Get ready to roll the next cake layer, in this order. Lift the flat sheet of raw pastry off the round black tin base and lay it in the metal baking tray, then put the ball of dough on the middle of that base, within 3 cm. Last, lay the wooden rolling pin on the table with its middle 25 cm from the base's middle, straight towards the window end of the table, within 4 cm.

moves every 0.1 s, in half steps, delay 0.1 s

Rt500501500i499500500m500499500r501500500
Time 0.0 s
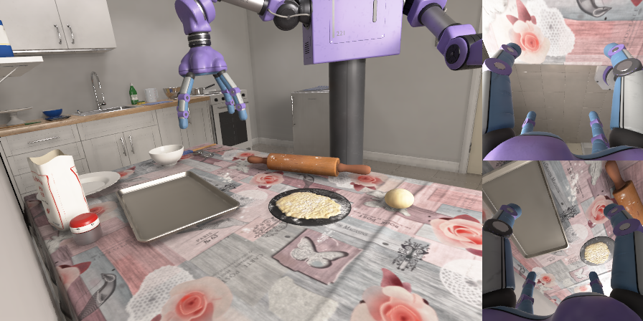C518 R474526446500600500585500448195t500390679i609500679m500609679r391500679 L676555381500600500400500501195t500610679i610500679m500390679r390500679

R507502495t500512500i488500500m500488500r512500500
R516504491
R516504491t500511500i489500500m500489500r511500500
Rt500506499i490500499m500490499r510500499
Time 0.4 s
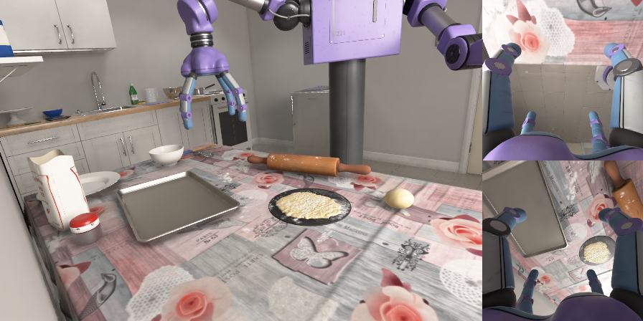C518 R476527444500600500585500448177t500401679i598500679m500598679r402500679 L677555381500600500400500501195t500610679i610500679m500390679r390500679

Rt500505500i489500500m500489500r511500500
R500500500t500505500i489500500m500489500r511500500
Rt500506500i488500500m500488500r512500500
Rt500508500i489500500m500489500r511500500
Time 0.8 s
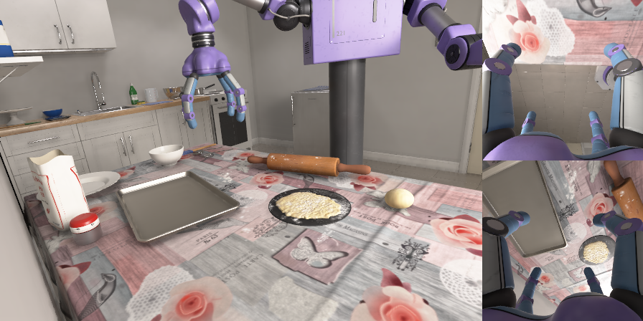C518 R477527444500600500585500448159t500408679i586500679m500586679r414500679 L677555381500600500400500501195t500610679i610500679m500390679r390500679

Rt500508500i489500500m500489500r511500500
R500500503t500509500i488500500m500488500r512500500
R498502504500502500500t500509500i488500500m500488500r512500500
R497502502t500509500i488500500m500488500r512500500
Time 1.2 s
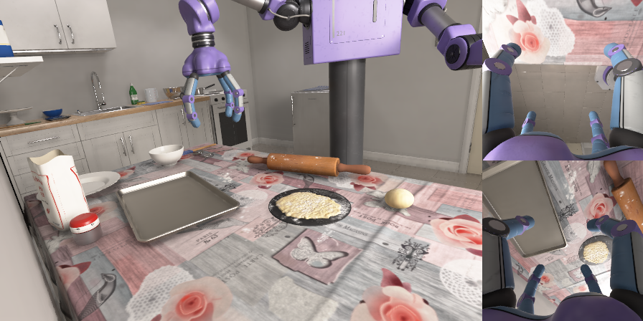C518 R477527444500600500585500448135t500418679i573500679m500573679r427500679 L676555381500600500400500501195t500610679i610500679m500390679r390500679

R495504503499502498500t500509500i488500500m500488500r512500500
R495504506499504498500t500509500i488500500m500488500r512500500
R493506507t500511500i488500500m500488500r512500500
R495506506500504500500t500512500i488500500m500488500r512500500
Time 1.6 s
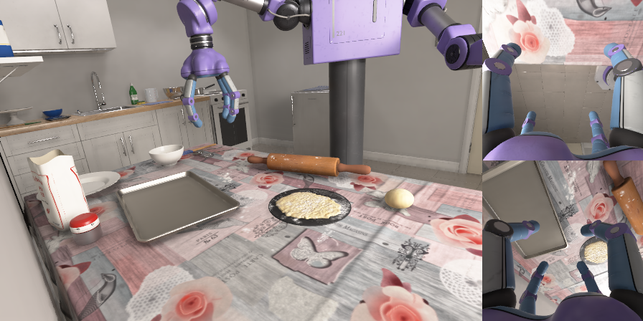C518 R475528446501600499584499446110t500430679i559500679m500559679r441500679 L676555381500600500400500501195t500610679i610500679m500390679r390500679

R495508506499504498500t500512500i489500500m500489500r511500500
R494510509500506497500t500512500i494500500m500494500r506500500
R494510509500506497500t500512500i496500500m500496500r504500500
R493510507499506498500
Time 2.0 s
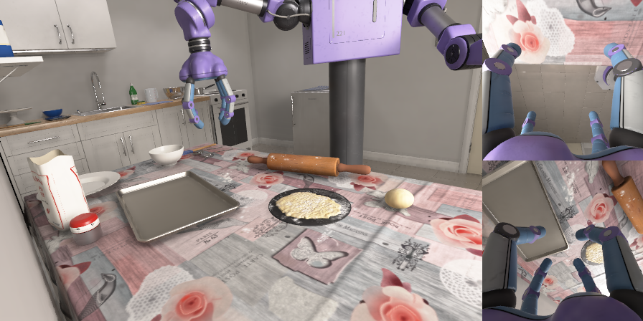C518 R474530447502600499582498443084t500445679i548500679m500548679r452500679 L676555381500600500400500501195t500610679i610500679m500390679r390500679

R493512507499506498500t500506498i488500497m500488497r512500497
R494514509499508498500t500503500i499500500m500499500r501500500
R496514508499508498500t500507498i491500497m500491497r509500497
R499518508499508498500t500500501i505500501m500505501r495500501
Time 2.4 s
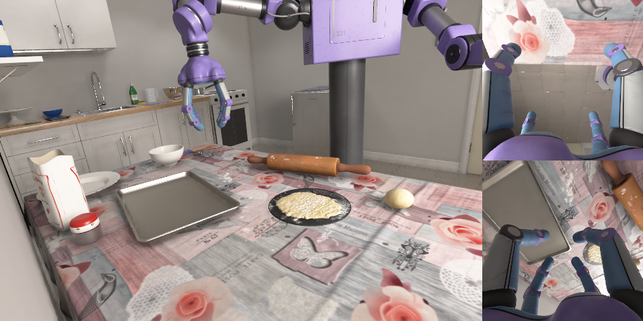C518 R473532449504600498579496439070t500452678i542500678m500542678r458500678 L677555381500600500400500501195t500610679i610500679m500390679r390500679

R499520506499508498500t500501501
R502520506499508498500
R502520506498508497500
R504522502498508497500
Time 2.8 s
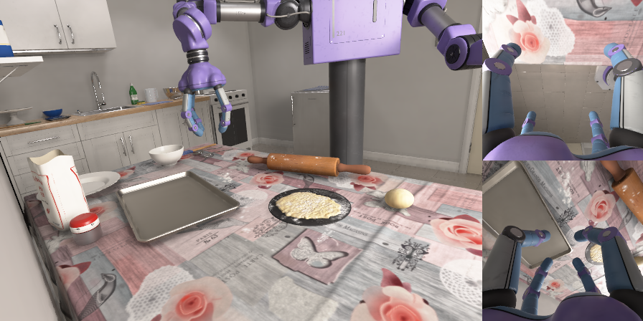C518 R473536450505600497575494434071t500454679i545500679m500545679r455500679 L676555381500600500400500501195t500610679i610500679m500390679r390500679

R507524500498510497500
R510524500497510500500
R512524496496510498500
R514524495498510497500
